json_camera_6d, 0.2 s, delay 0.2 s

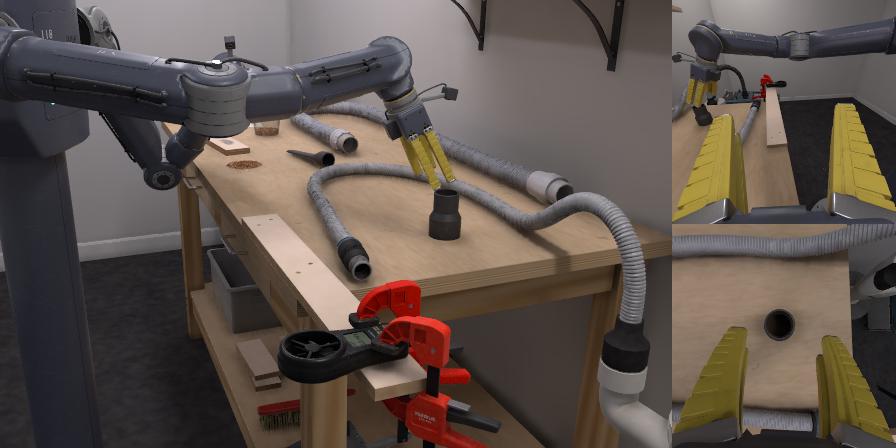R 191 -92 1337, 42 83 37, 19 32 -93, 88. L -221 -289 1525, 22 39 -90, -97 -3 -25, 110. Camera 478, 0 -94 -33
{"right": {"position": [0.191, -0.092, 1.337], "rotation": [0.886, -0.463, 0.017, 0.187, 0.323, -0.928], "gripper": 0.088}, "left": {"position": [-0.221, -0.289, 1.525], "rotation": [0.126, -0.922, -0.366, -0.968, -0.033, -0.249], "gripper": 0.110}}

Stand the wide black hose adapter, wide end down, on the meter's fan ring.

{"right": {"position": [0.196, -0.093, 1.344], "rotation": [0.882, -0.471, 0.014, 0.189, 0.326, -0.926], "gripper": 0.088}, "left": {"position": [-0.221, -0.289, 1.525], "rotation": [0.126, -0.922, -0.366, -0.968, -0.033, -0.249], "gripper": 0.110}}
